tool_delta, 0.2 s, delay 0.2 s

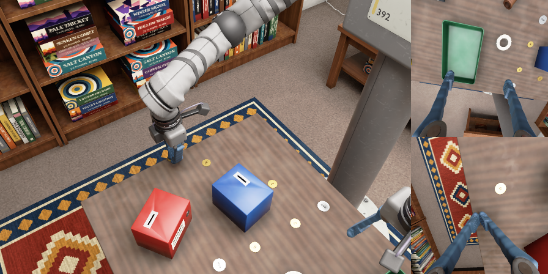R -105 776 595, 2 100 10, 53 7 -84, 0. L 297 631 247, 0 100 0, -55 0 84, 124. Camera 790, -2 76 65, 100 3 0

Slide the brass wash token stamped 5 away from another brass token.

R501497500500500500500 L500500500
